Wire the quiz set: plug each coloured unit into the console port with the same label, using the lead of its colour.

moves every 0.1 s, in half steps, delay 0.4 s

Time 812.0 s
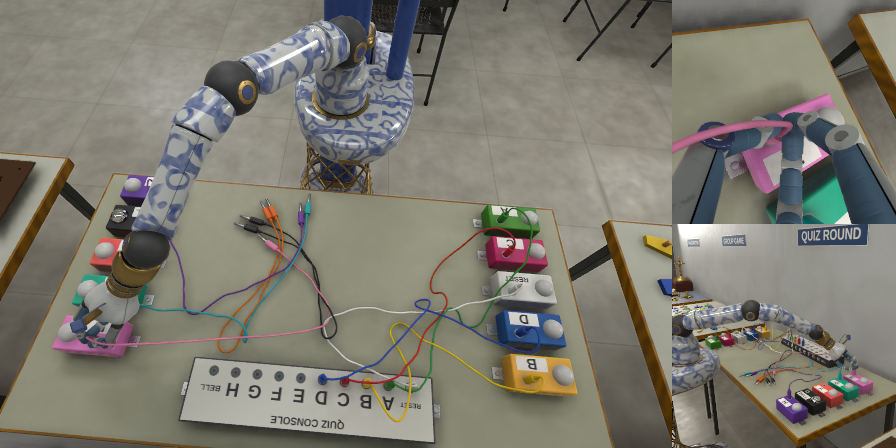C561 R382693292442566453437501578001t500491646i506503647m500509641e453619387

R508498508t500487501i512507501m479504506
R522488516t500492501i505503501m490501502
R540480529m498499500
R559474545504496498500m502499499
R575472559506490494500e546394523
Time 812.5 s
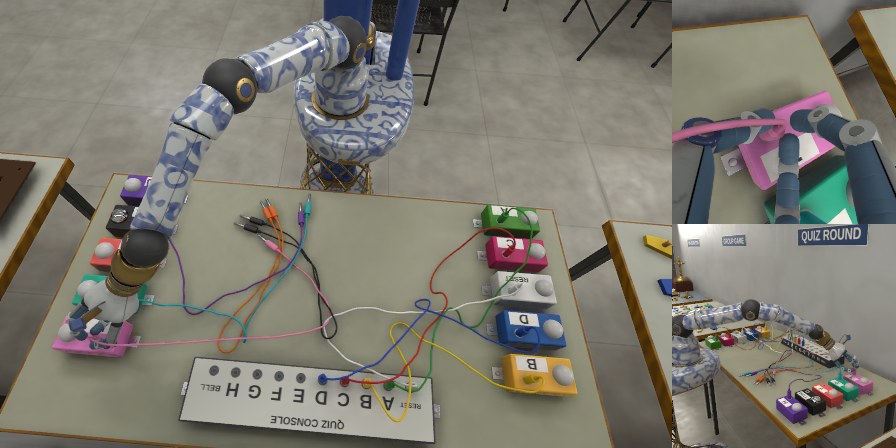C561 R382693293442567454438500578021t500480646i515509646m487511645e453618388

R585476571510484490500t500502500e540398537
R589482575514480486500t500504500
R585490573516476484500
R585496571518472482500
R585500569520470482500
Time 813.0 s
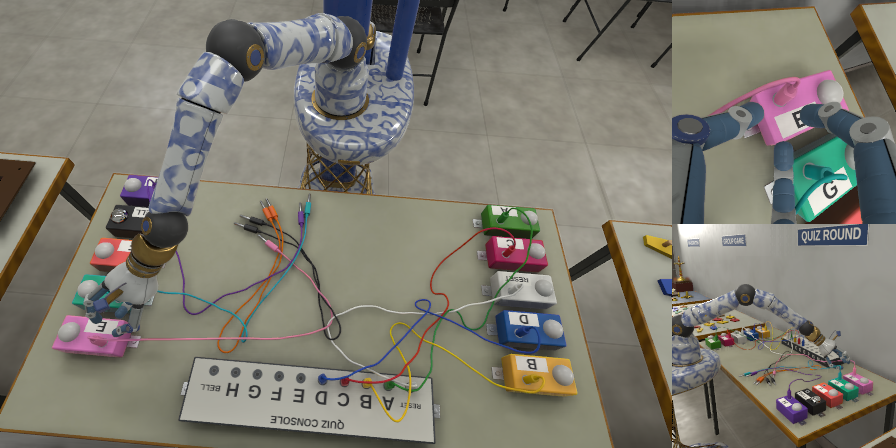C561 R393688301445569453435500576035t500472647i521512647m479512647e460599391

R583500567520468482500
R583498565520468484500
R585498565522468486500
R587500565524468488500
R585500563524470490500
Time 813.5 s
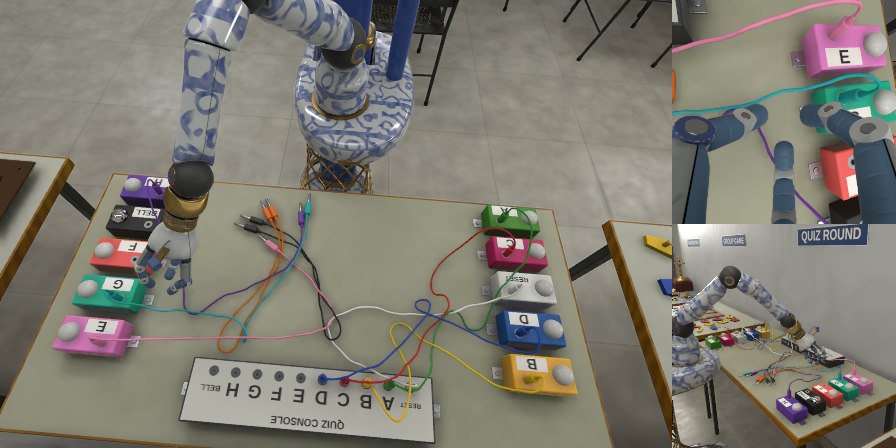C561 R416685321465581453420500560032t500476647i521512647m479512646e461581407

R585500563526472492500
R585500561528472494500
R587502561530474496500
R585508561530476496500
R585520561530476496500
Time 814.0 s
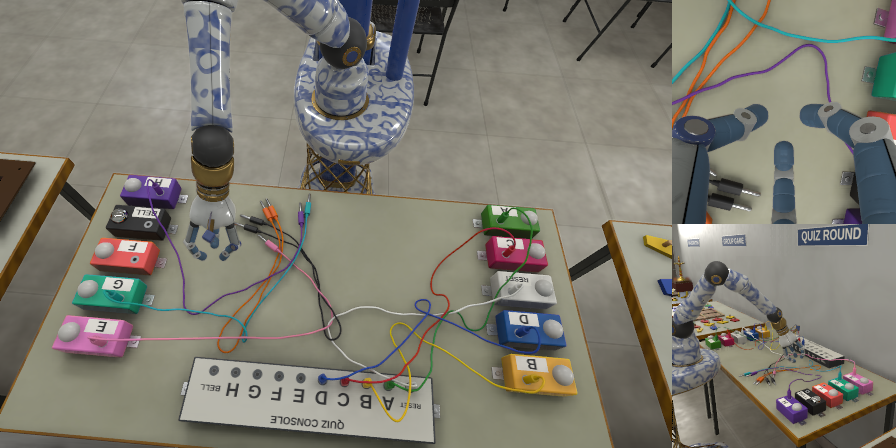C561 R439685338485592463407499536032t500476647i521512647m479512646e456575424

R587534561530476496500
R585546557528476494500
R579552555526478492500
R565554547522480492500
R552550537518484494500
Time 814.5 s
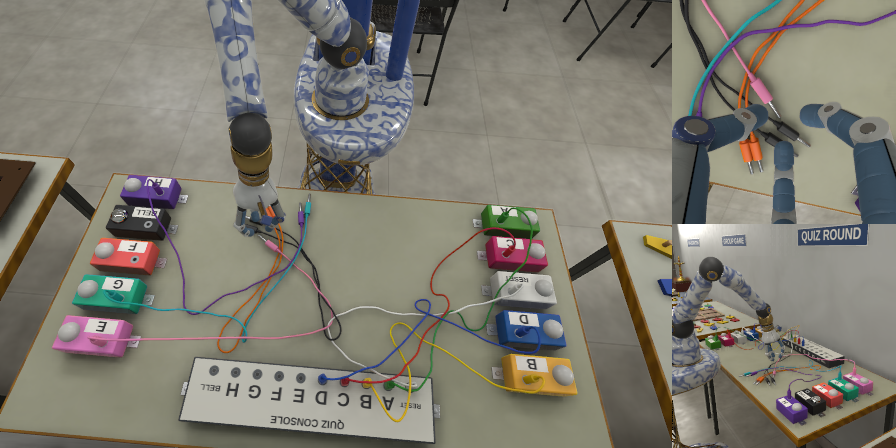C561 R461687355493599485401495514032t500476647i521512647m479512646e459571426

R532538524512490496500
R516522510
hold
hold
hold
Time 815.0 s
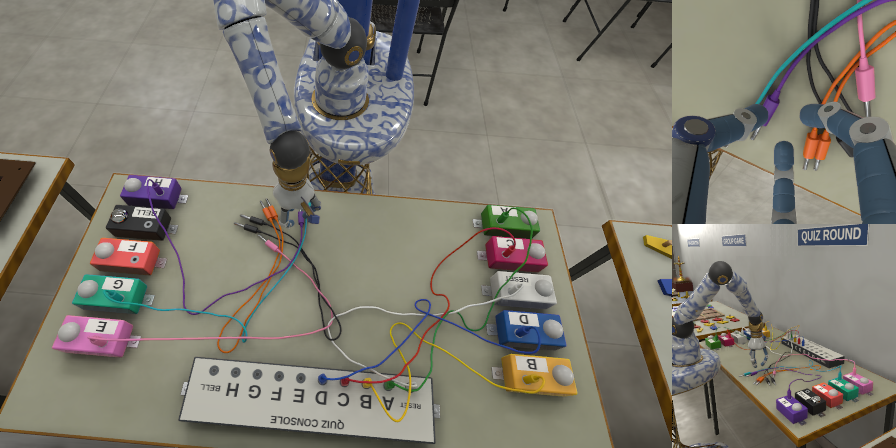C561 R480700370499600505400499494032t500476647i521512647m479512646e459577416

hold
R494504496
R488508490500498498500
R480516484
R478520482500498500500
R484524486
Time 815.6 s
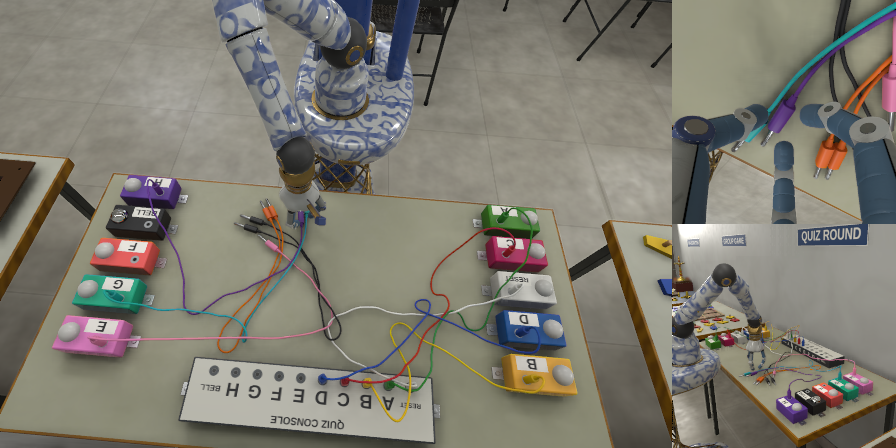C561 R482703371499600507400500492032t500476647i521512647m479512646e458578414

R492522492
R498518498
R500510500
R506506500
R510504500
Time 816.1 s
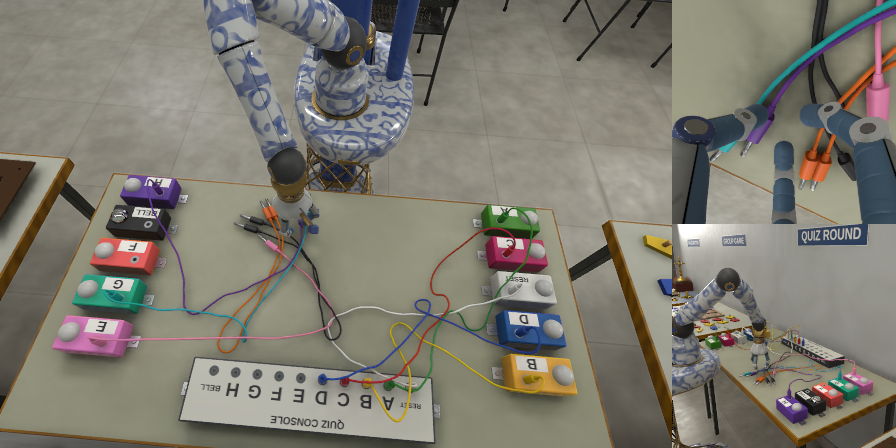C561 R478707367500600508400501491032t500476647i521512647m479512646e455583411

R514502502
R514502504
R510502508
R504502512
R500504520
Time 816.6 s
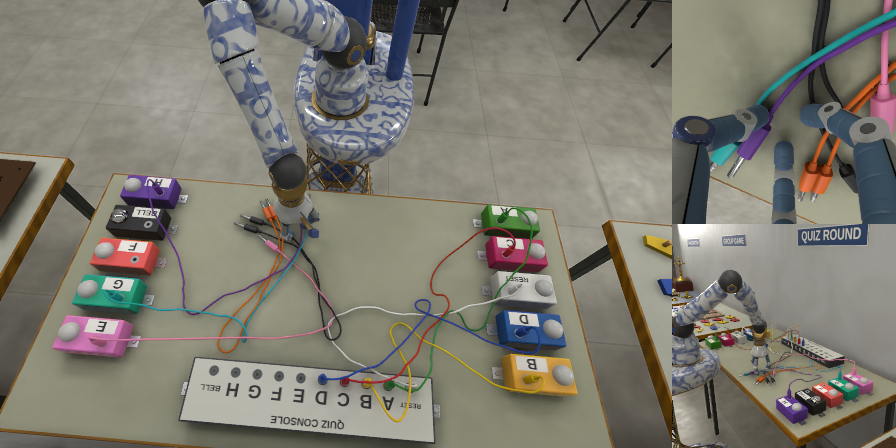C561 R479710367500600507400501491031t500477647i520512647m479512646e455585409

R498504528t500500499i499499499
R496504530
R496502524t500503500i497499500m502499500
R496502514t500509500i493497500m507496500
R498502508t500511500i491496500m510494500
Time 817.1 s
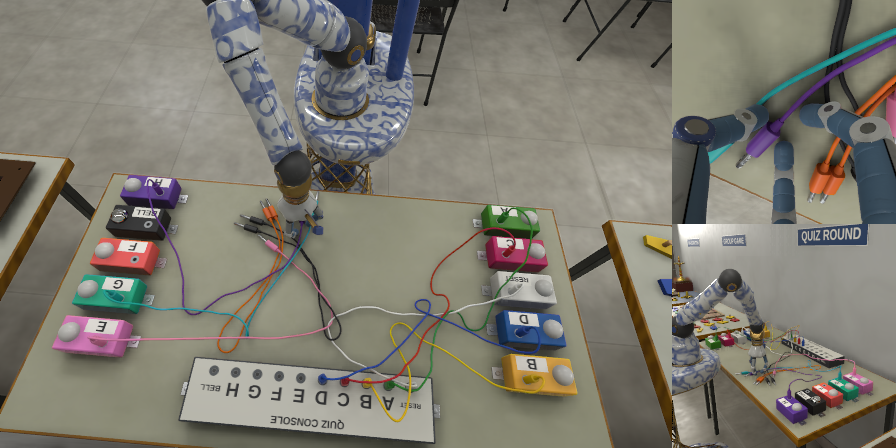C561 R481710369500600507400500491031t500477647i521511647m479512646e456584409

Rt500505500i495498500m505497500
R500504502t500504497i493497497m506496496
R500506500t500510493i486492491m513492490
R500506500t500515491i481490488m518489487
Ri483490489m516490489
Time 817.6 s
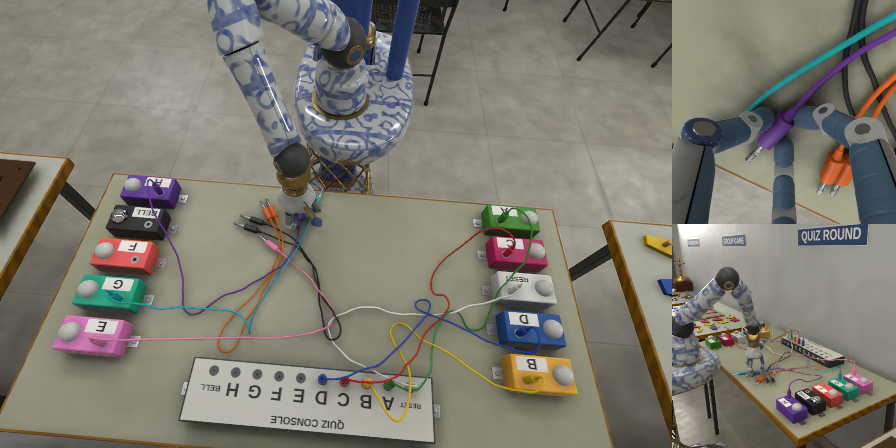C561 R480711374500600507400500491020t500483647i516509646m484509647e456582412

Rt500516493i483490490m516490491
Rt500515493i484489490
hold
hold
hold
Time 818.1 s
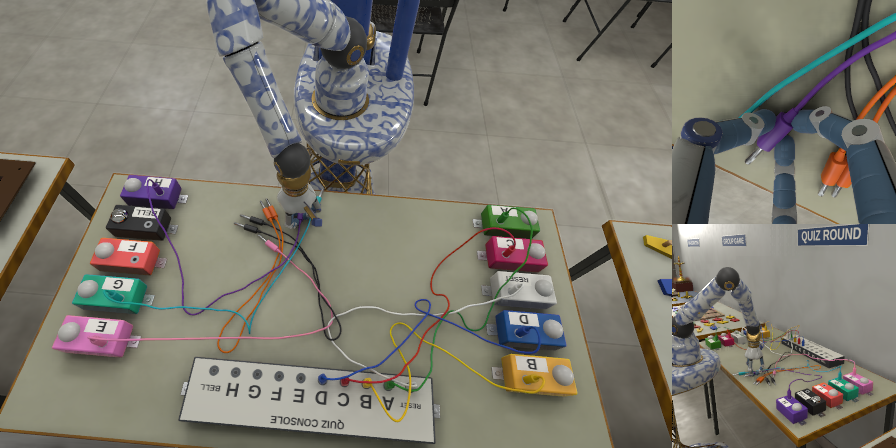C561 R480711374500600507400501491015t500484645i513508644m487508644e456582411

R500500500
hold
Ri484488490m516489490
hold
Rt500509496i490493495m510493495
R498502500t500502499i498499499m502499499
Rt500499500i500501500m499500500
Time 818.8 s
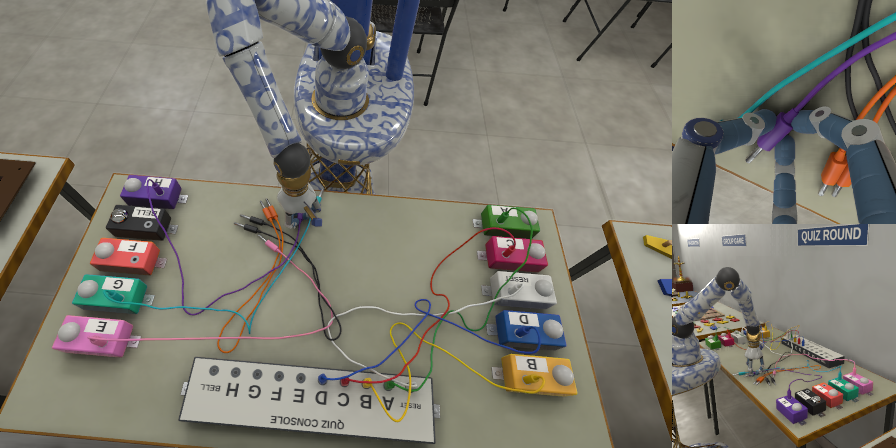C561 R480711375500600507400501491015t500484645i513508644m487508645e456582411

Rt500499500i501501500m499501500
Rt500498500i502501500m499501500
Rt500497500i502501500m498501500
Rt500497500i503501500m498500499
Rt500497500
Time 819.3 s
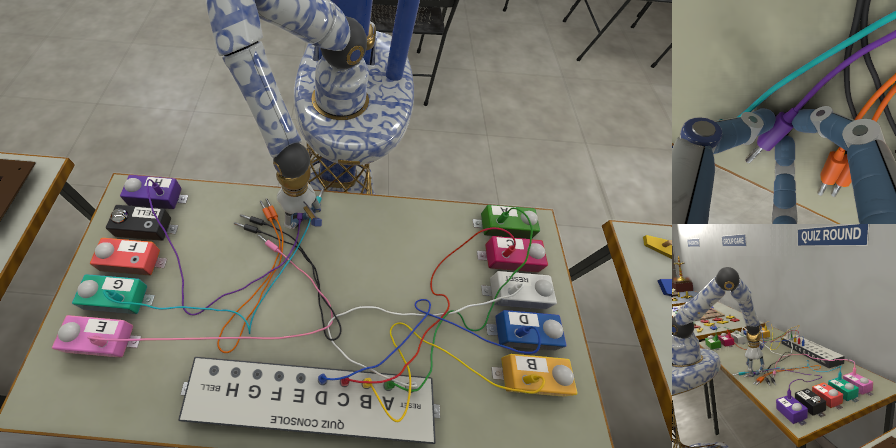C561 R480711375500600507400501491018t500483646i514509645m486509646e456582411

hold
Rt500497501
Ri503501500
R500500498
R500496498i502501501
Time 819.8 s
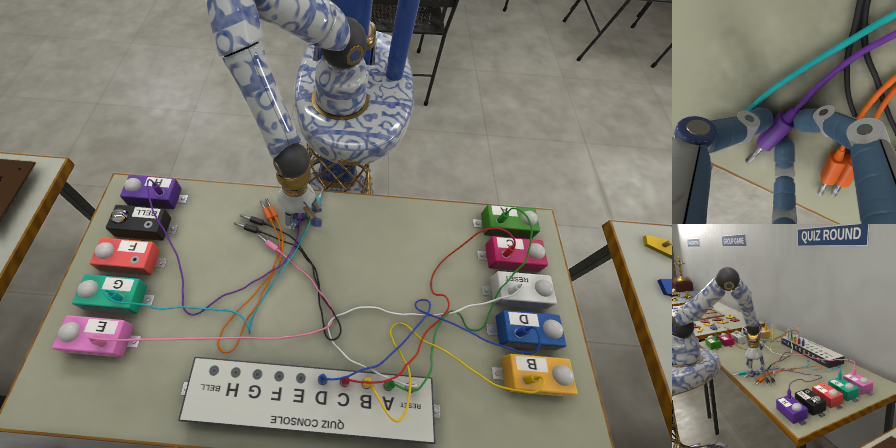C561 R480711375500600507400501491022t500481645i515509644m484510645e456582411

R500488500i500500501
R500482502m499501501
R500476502i500500501m498501501
R500476500i501501501m497501501
R500482500t500499501i502501501m498501501
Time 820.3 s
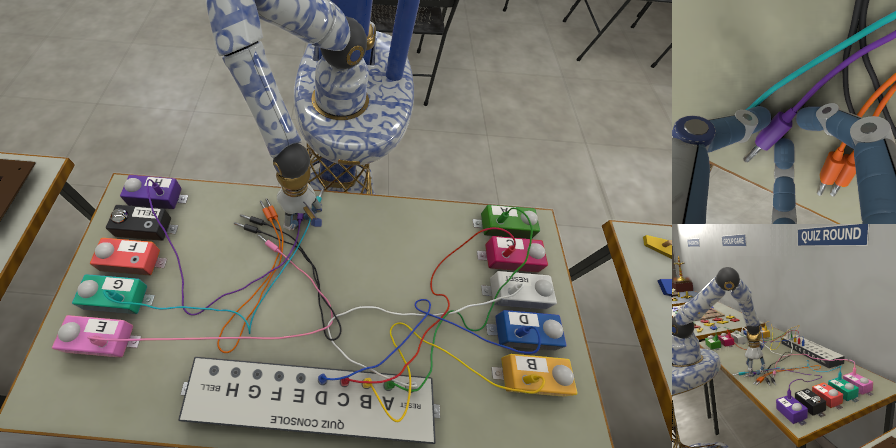C561 R480711374500600507400501491025t500478646i518510645m483510645e456582411

R500490500m498501501
hold
hold
hold
R498502502500504500500
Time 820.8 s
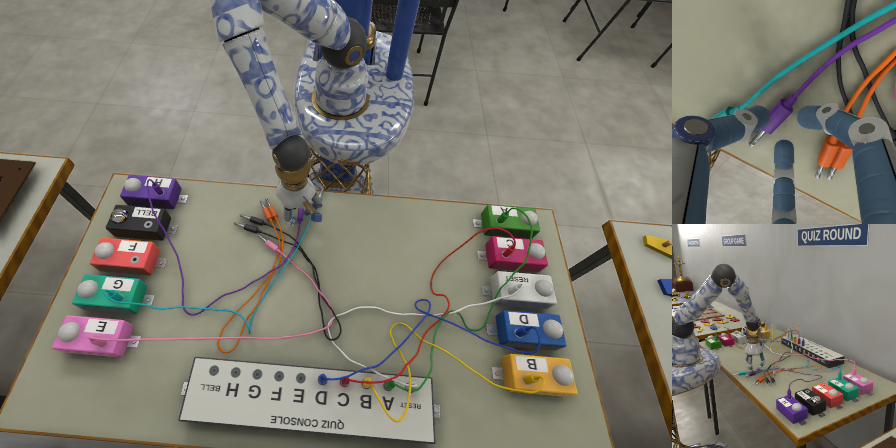C561 R480705374500600507400500491028t500478646i519511646m481511646e457579415

R496504504500508500500
R492508506500516500500
R492512506498520500500
R494512506498516500500
R496510504500508500500
R500506502
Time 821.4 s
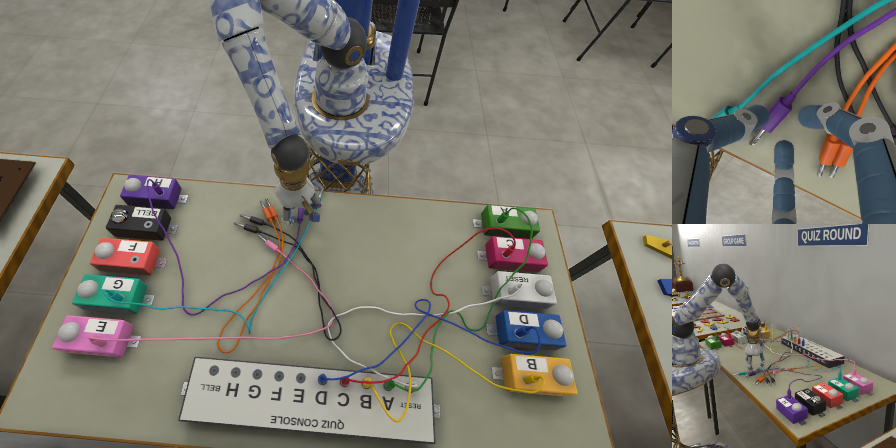C561 R479706375500600507400500495030t500477647i519511646m480512646e457579415

R502504502
R508502504
R510502504
R510504504
R508506504
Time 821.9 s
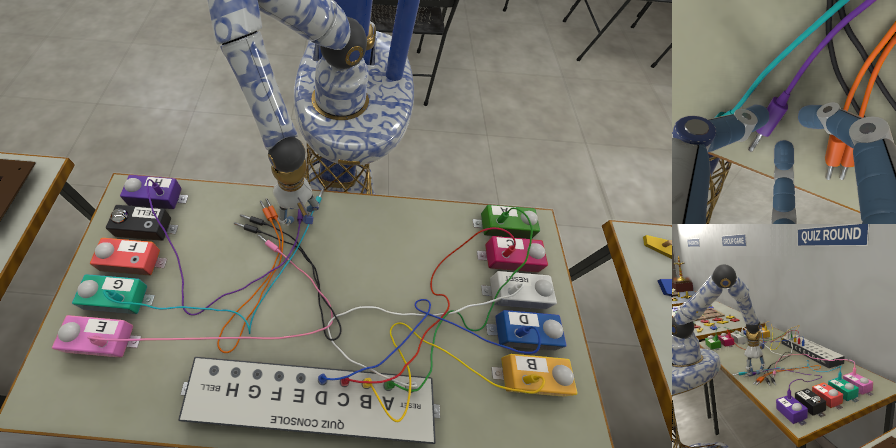C561 R478708376501600507400501505030t500477647i519511646m480512646e456579415

R504508502
R500508500t500503500i498499500m502499500
R496506500t500509500i501500500m507496500
R494504500t500511500m510494500
R496504500t500502498i496497498m504497497
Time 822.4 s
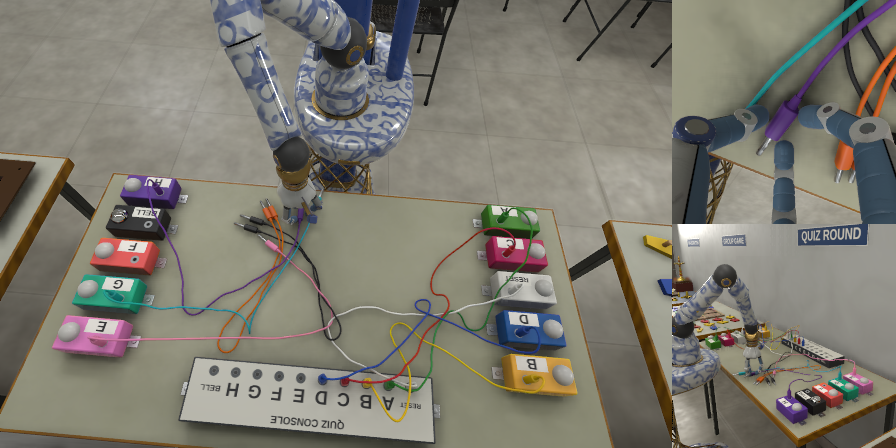C561 R480709377501600507400500505030t500477647i519511646m480512646e457579413

Rt500507494i487493494m511493492
Rt500513491i480488489m517489487
R500502500t500514492i481489489m517489488
Rt500515493i484490491m516489490
Ri486490492m515490491
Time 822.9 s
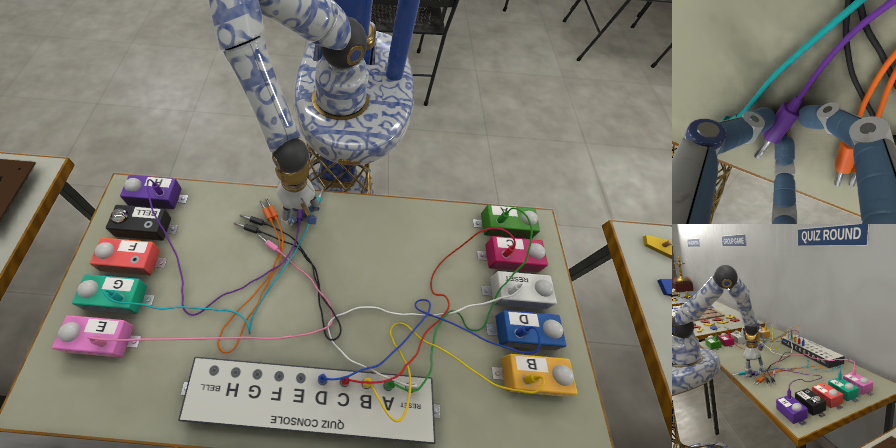C561 R480711377501600507400501505023t500482647i518511646m484510647e457580413

hold
hold
hold
R500490500
R500476500
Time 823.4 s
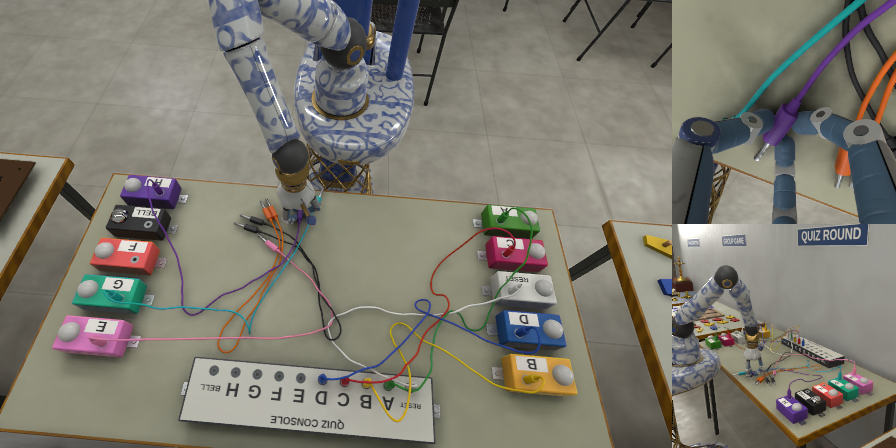C561 R479711377501600507400501505016t500483645i513509644m487509644e457580412

R500452498500502502500i487489492m514489492
R498430494496502502500
R494414480490506502500
R491408462482512502500
R487412444476516504500
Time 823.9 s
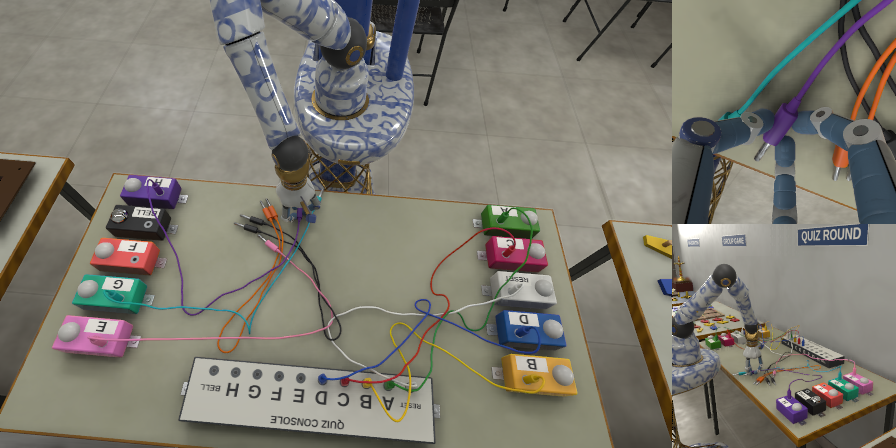C561 R479708377501600507400500505016t500483645i513508644m487509644e457579414

R485418434470518506500m514488491
R483426428468520506500
R485436428468520508500
R483452426466522508500
R485468426466520510500
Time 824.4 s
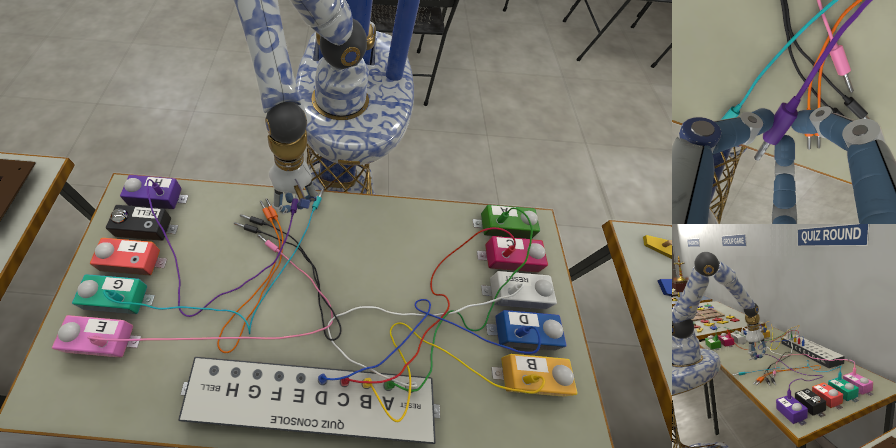C561 R477685367497600492401499515016t500483646i513508644m487508644e465567428

R483482424466520512500
R483492418466518514500
R483498416466516514500t500516492i488489492m513488491
R481500414466512516500
R481502412466508520500e493528438
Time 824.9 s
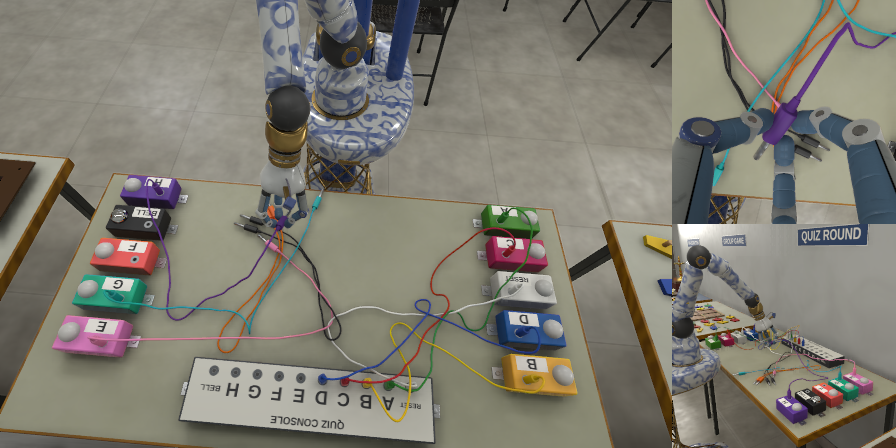C561 R472672347486593465406498534016t500482646i513508644m487508645e477560431

R481502404466504522500t500515493i485491491m516491490e461542437
R477506396464500520500
R473512394466498520500
R469518394468498520500
R469522394468496518500
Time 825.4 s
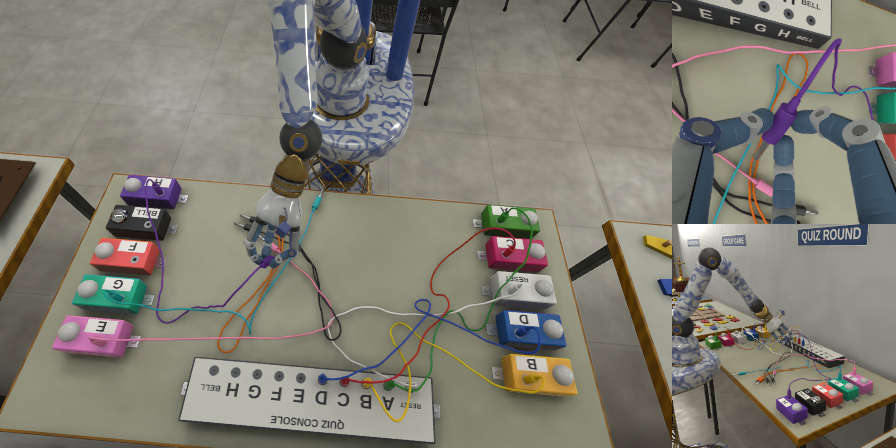C561 R467672324469576443411497545016t500482646i513508644m487508644e484563417

R467526400466496518500
R469528412466498518500
R473530430464500518500
R479532450464504516500
R482530466468504512500
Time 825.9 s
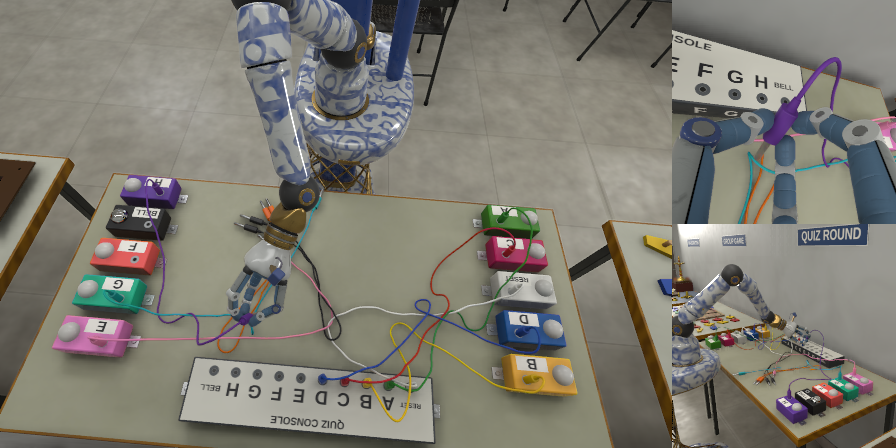C561 R459675295460551424411496545016t500483646i512508644m487508644e471581398

R486528474474504508500
R490520482484502504500
R494512488492502502500
hold
Ri485489490m515489490
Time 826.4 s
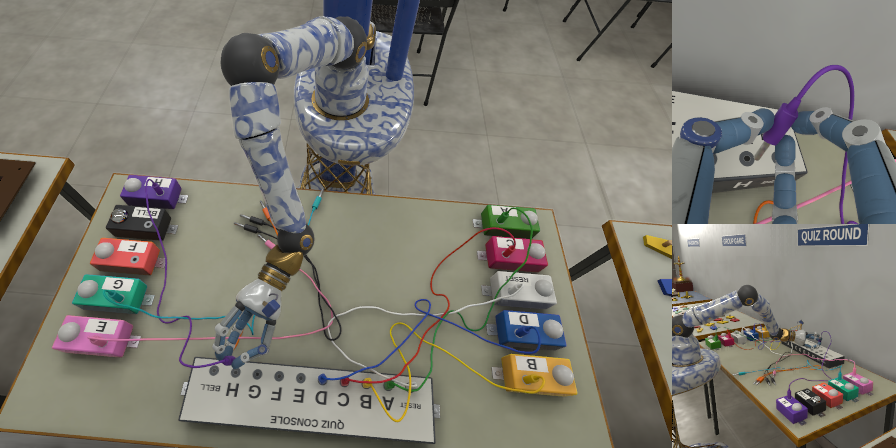C561 R453682280453522414412498548016t500483646i512508644m488508644e465604385

hold
hold
Rt500515492i485490490m515490490
hold
R500502500
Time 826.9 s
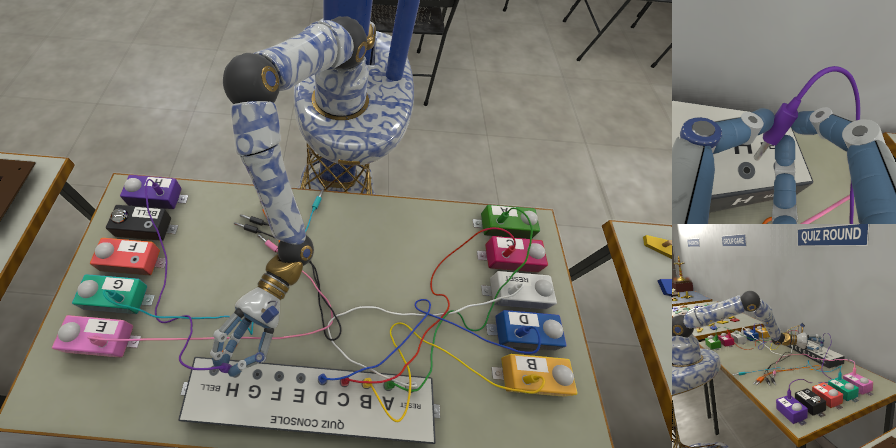C561 R452684278452517414413500549016t500483646i512508644m487508644e465611382

R498508500500500502500
R498516500
R500524502e492524496
R500528502
R498524500
R500518500
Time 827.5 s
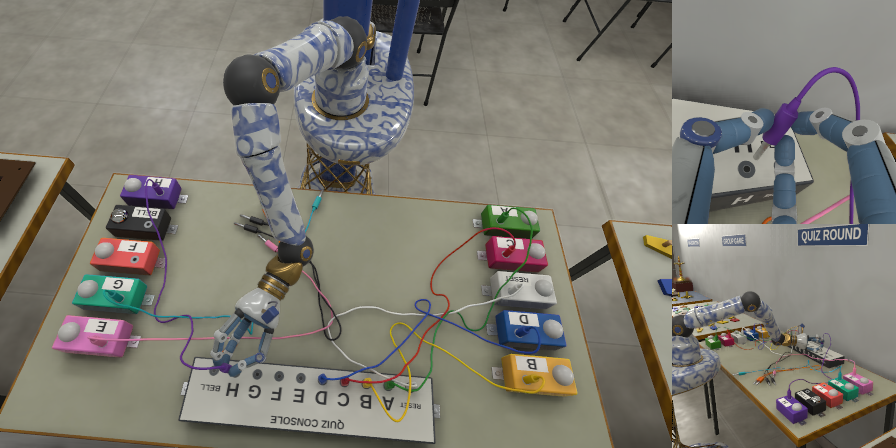C561 R452685278452516414413499549015t500483646i512508644m487508644e465611381

R500514500
R500512500
R500508500
R500504500
hold
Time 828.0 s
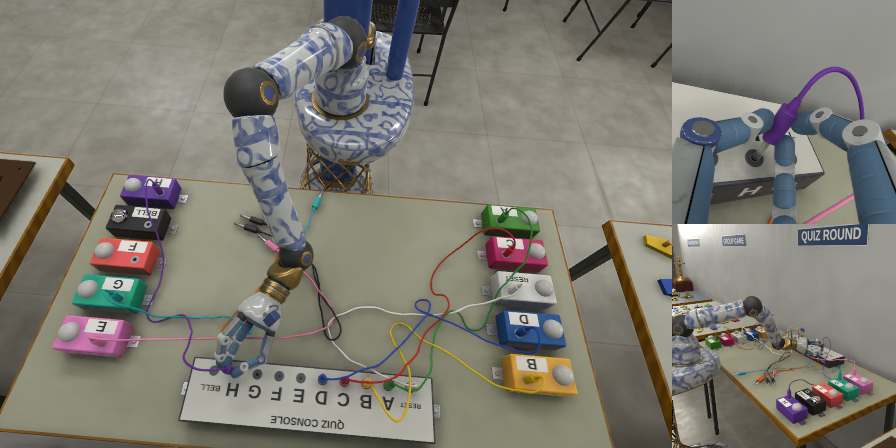C561 R452691278452516414413499549015t500483646i512508644m487508644e464617380

hold
hold
R502500504502500500500t500521488i479486485m523487484
R504498506506500498500t500522487i478485483m524486482
R504498506512500492500t500523487i477484483m524485482
R502498506518500488500t500524487i479484484m518485486
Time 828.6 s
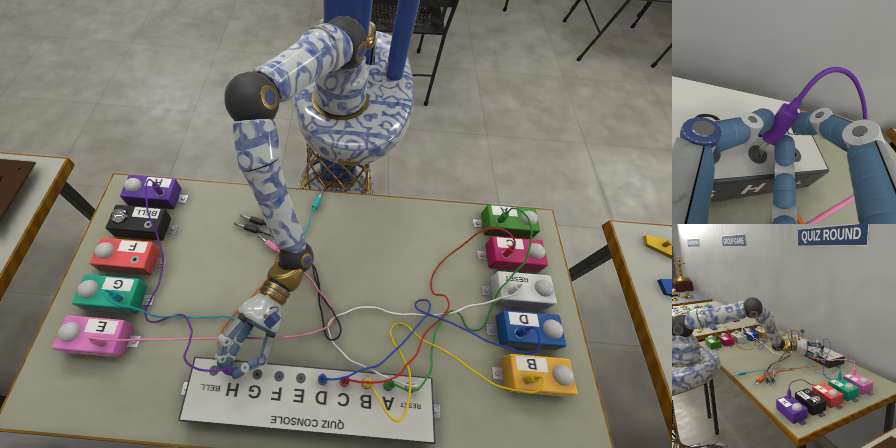C561 R452693278452516414413499549015t500483646i512508644m487508644e464619380

R502502504524500486500t500524486m513485488
R502506502528500484500i480483484m511485489
R502508500526500484500
R502512500522498486500t500525485m509484490
R502514502514498492500
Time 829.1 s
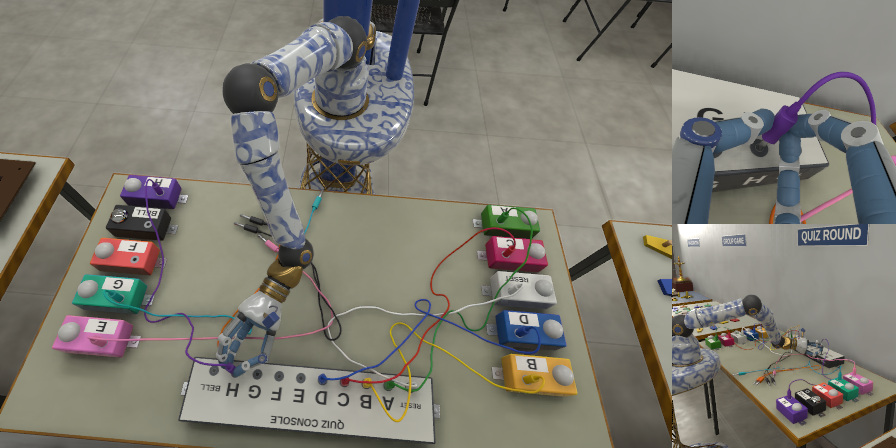C561 R452693279453525416413499549009t500483646i509508642m497508641e464614381

R502510502508500496500
Ri480483484m507483490
hold
hold
Rt501525485i481483484m506483491
